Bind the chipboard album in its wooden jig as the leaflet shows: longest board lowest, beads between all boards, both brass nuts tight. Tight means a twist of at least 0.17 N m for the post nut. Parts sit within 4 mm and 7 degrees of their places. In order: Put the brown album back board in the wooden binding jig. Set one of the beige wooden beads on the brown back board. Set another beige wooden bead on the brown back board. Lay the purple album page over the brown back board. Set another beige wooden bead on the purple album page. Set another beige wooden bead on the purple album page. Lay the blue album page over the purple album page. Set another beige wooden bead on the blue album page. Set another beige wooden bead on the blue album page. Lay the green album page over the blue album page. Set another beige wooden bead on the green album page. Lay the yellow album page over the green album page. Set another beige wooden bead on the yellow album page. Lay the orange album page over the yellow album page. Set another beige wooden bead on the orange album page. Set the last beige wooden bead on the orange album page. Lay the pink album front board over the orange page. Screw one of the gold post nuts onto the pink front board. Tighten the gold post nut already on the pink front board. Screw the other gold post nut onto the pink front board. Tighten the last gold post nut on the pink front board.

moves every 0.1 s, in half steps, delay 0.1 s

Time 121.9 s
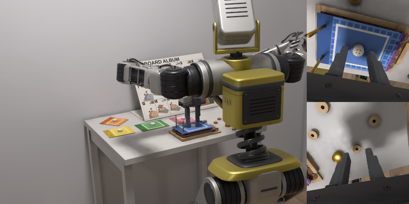C517 R586660693500600500594500533029e651577679 L535655670500600500589500545036e471588636

R500500500 L424448500
L406474502
L398494501
L398510501
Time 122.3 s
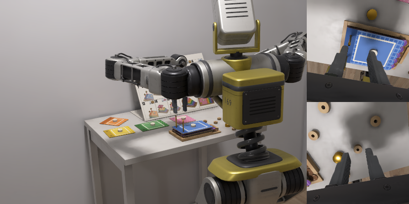C517 R585660693500600500594500533029e650577680 L519643670501600500589499545036e460583627

L400524501
L402532502
L402536502
L403538500e473510457
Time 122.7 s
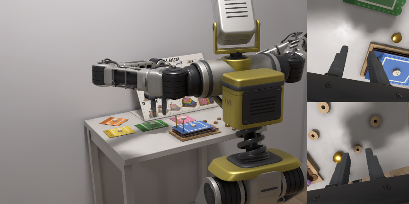C517 R585660693500600500594500533029e650577680 L497647670501600500589499545036e451586614

L406538502e480506460
L420532501
L442524500
L466514500
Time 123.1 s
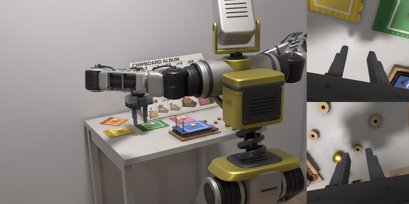C517 R585660693500600500594500533029e650577680 L476655670501600500589499545036e446588605

L486504501
L498500500
hold
hold
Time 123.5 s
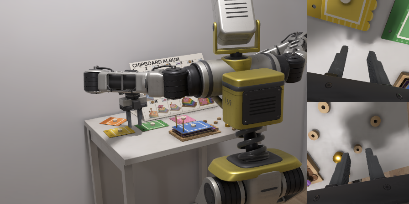C517 R585660693500600500594500533029e650577680 L472657670501600500589500545036e446589604

R500518500
R500534498500502500500
R500536498
R500528500
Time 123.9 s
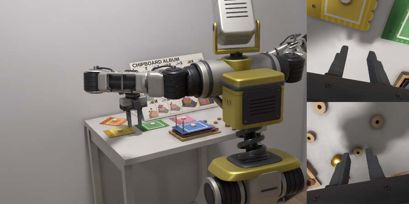C517 R585665693500600500595500532029e650579680 L472657670500600500589500545036e446589604

R500516500
hold
hold
R500500500500500502480
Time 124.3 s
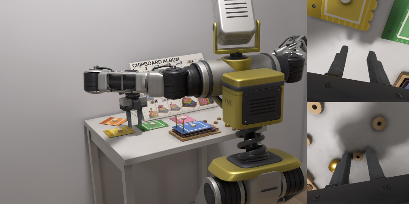C517 R585667693500600500595500532029e649581681 L472657670500600500589500545036e446589604

hold
hold
hold
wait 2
R500482498
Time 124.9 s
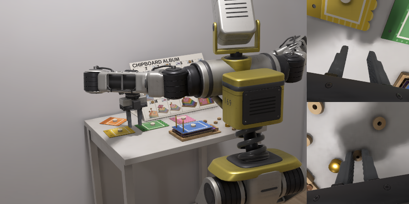C517 R585667693500600500595500532016e649581680 L472657670500600500589500545036e446589604

R494464497
R479442488500498498500
R461426478e478462504
R448422469500496500500e466454506
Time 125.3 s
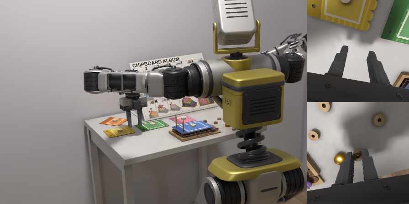C517 R583660691500600500594500533016e649578680 L472657670500600500589500545036e446589604

R440426464
R433434461498496500500
R429446457498494500500
R423466454500494500500
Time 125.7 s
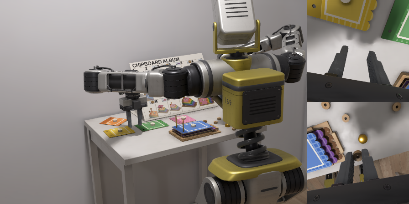C517 R570644684500600500594500535016e640569682 L472657670500600500589500545036e446589604

R416484451500494500500e410480508
R412496449
R412498449500496502500
R414500447500494502500
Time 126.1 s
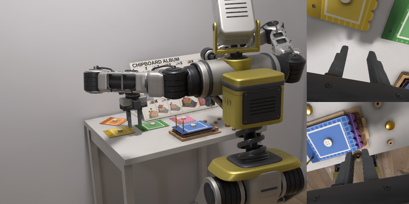C517 R552639673501600500592499539016e621564683 L472657670500600500589500545036e446589604

R414500447500494500500
R414500449500494500500
R419500452500494502500
R438500464e439500478
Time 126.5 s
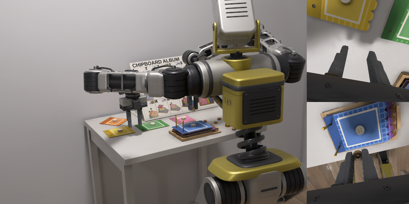C517 R533639661501600500590499543016e600566681 L472657670500600500589500545036e446589604

R461500478500498502500
R483500490
hold
hold
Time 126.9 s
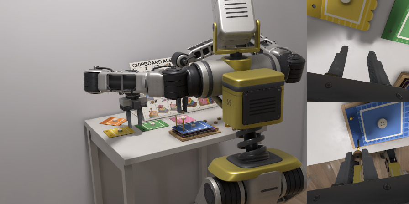C517 R524639656500600500589500545016e590566677 L472657670500600500589500545036e446589604

R500500500
hold
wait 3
R502516500
R504530498
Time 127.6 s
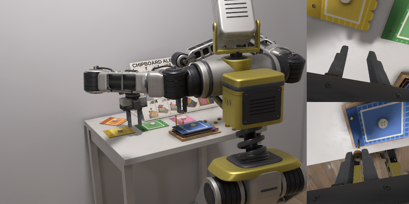C517 R523639656500600500589500545016e590566677 L472657670500600500589500545036e446589604

R504530498
R502526500
R500524500
R500526500
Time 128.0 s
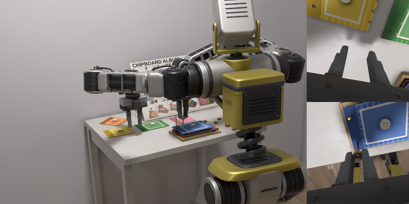C517 R524646655500600500589500545016e589569678 L472657670500600500589500545036e446589604

R500534500
R500540500
R500542500
R500542500
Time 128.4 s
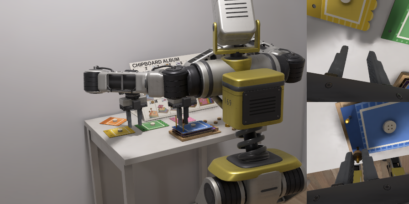C517 R524653655500600500589500545016e588573678 L472657670500600500589500545036e446589604

R500532500
R500520500
R500508500
hold
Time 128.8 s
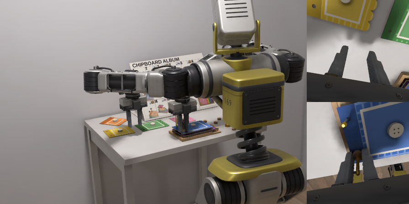C517 R524659655500600500589500545016e587577678 L472657670500600500589500545036e446589604

hold
hold
R500500500498500500515
R500500500500500500513
R500500500500500500500
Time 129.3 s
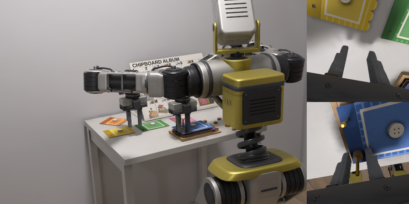C517 R524660655500600500589500545031e587577678 L472657670500600500589500545036e446589604

hold
R500490500
R500474500
R502448502
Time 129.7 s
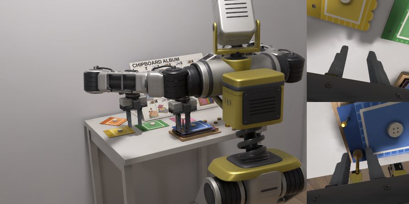C517 R524658655500600500589500545029e587577678 L472657670500600500589500545036e446589604

R504424502e518452498
R523430508
R552462517500504498500
R575496526500506500500
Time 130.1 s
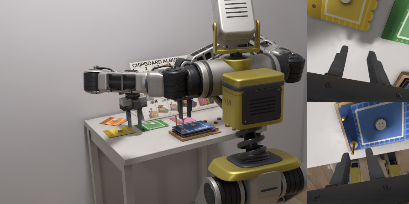C517 R528644656500600500590500545029e592568679 L472657670501600500589500545036e446589604

R588520531500506500500
R594530532500506500500
R598534532500506498500
R598534532500506498500e589506507
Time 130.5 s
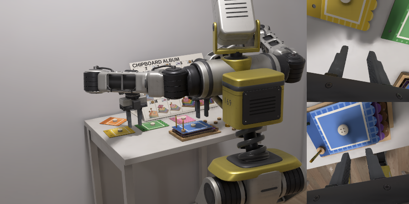C517 R548648663499600500592501540029e610568684 L472657670501600500589500545036e446589604

R596534532500508498500e591506500
R596532532500508500500e594512494
R596532532500506500500e595516488
R581528528500504500500
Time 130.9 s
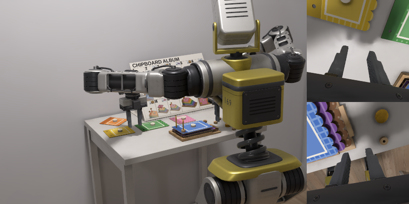C517 R569656671499600500594501535029e631570684 L472657670501600500589499545036e446589604

R558522520500504498500
R533512511
R513504505
hold
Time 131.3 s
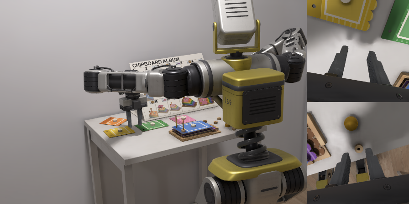C517 R580660674500600499594500533029e644573681 L472657670500600500589500545036e446589604

R500500500
hold
R500510500
R500526500
R500534500
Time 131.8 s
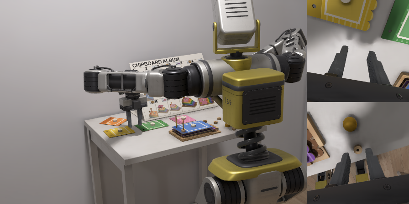C517 R580661674500600500594500533029e644573681 L472657670500600500589500545036e446589604

R500532502
R500522500
hold
hold
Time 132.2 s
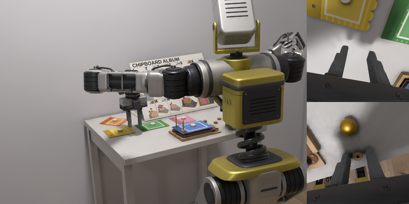C517 R580667674500600499594500533029e643577683 L472657670500600500589500545036e446589604

R500500500500500500480
hold
hold
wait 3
R500482500
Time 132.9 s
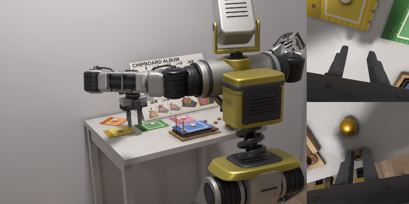C517 R580667674500600499594500533017e643577683 L472657670500600500589500545036e446589604

R498460500
R482434500e499460494
R464416498500498500500e481450496
R443414496500496500500e462454500
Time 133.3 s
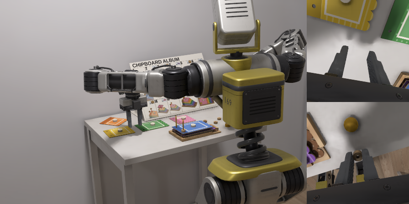C517 R579659674500600500594500533017e643573682 L472657670500600500589500545036e446589604

R429424495500496500500e442462504
R417438495500496500500e426468506
R407454494500494500500e414476505
R399476493500494500500e404490504
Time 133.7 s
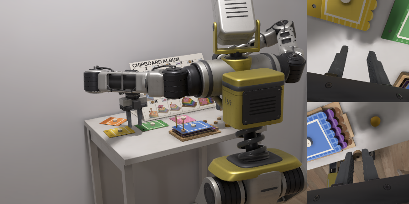C517 R564642673500600500593500536017e631563682 L472657670500600500589500545036e446589604

R395492493500494500500e398506503
R393500493500492502500e399512497
R393502493500492502500e400514488
R395500493500494502500e404516482
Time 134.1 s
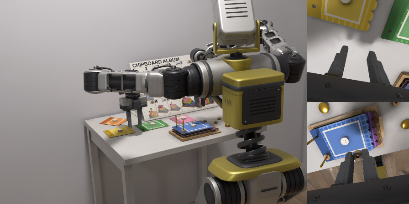C517 R541639672501600500591499541017e609563682 L472657670500600500589500545036e446589604

R401500492500494502500
R423502496
R450502499502496502500
R476502501
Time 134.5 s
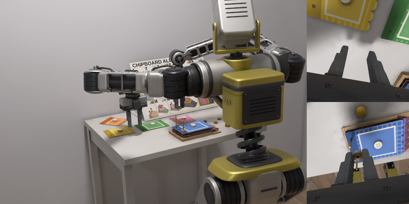C517 R520639670500600499590500544017e589567677 L472657670500600500589500545036e446589604

R494500501500500500500
R500500502
hold
hold
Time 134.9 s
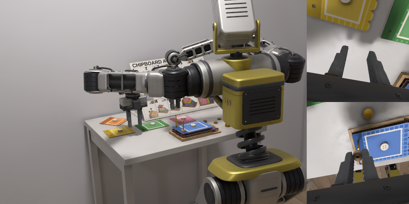C517 R517639670500600500589500545017e587568676 L472657670500600500589500545036e446589604

hold
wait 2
R502516498
R504530496
R502532496
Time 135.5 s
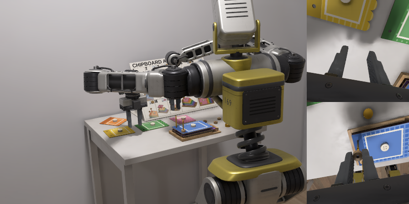C517 R517641669500600500589500545017e587569676 L472657670500600500589500545036e446589604

R500526498
R500524500
R500524500
R500532500
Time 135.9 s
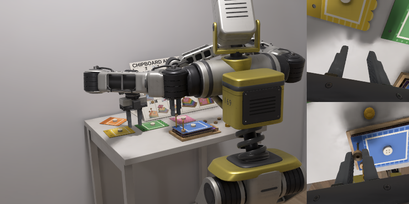C517 R517647669500600500589500545017e586572677 L472657670500600500589500545036e446589604

R500540500
R500544500
R500542500
R500532500
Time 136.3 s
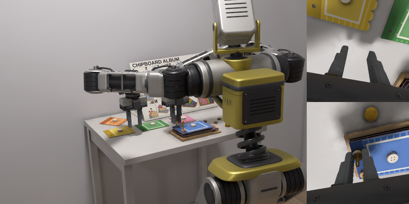C517 R517656669500600500589500545017e585577677 L472657670500600500589500545036e446589604

R500520500
R500508500
hold
hold
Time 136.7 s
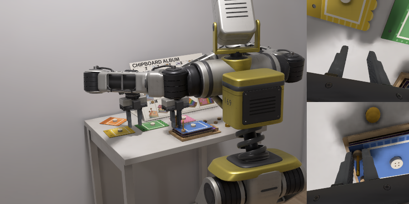C517 R517660669500600500589500545017e584579677 L472657670500600500589500545036e446589604

R500500500500500500514
R500500500500500500512
hold
hold
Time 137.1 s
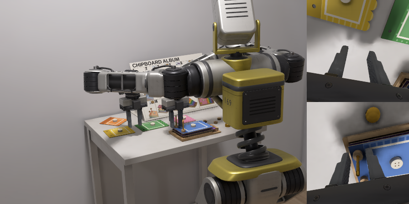C517 R517660669500600500589500545029e584579677 L472657670500600500589500545036e446589604

R500490500
R500472500
R500448500e510466499
R500422502e512452497
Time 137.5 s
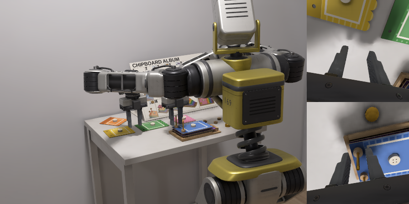C517 R517655669500600500589500545029e585578677 L472657670500600500589500545036e446589604

R511426507e522458502
R532456517500502500500e537470510
R556490530500504500500
R577514540500506500500
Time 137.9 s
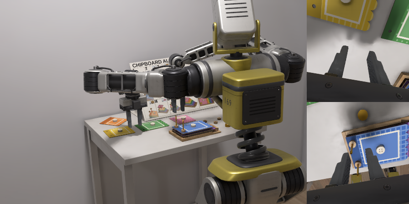C517 R522643672500600500590500544029e590569678 L472657670501600500589500545036e446589604

R589526547500508500500
R591530547500508500500
R591532547500508498500
R592532549500508498500e579508510
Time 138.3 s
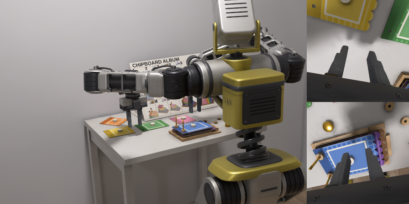C517 R541648682499600500592501539029e607570684 L472657670501600500589500545036e446589604

R592530549500506500500e581504503
R589528547500506500500
R577524540500506500500
R555520528500504498500
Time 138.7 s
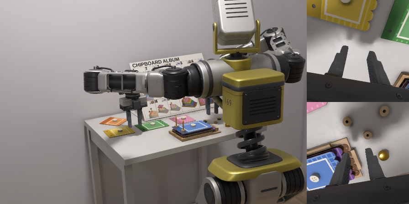C517 R561655692499600500594501534029e626572685 L472657670500600500589500545036e446589604

R532512517500502498500
R513504507
hold
hold
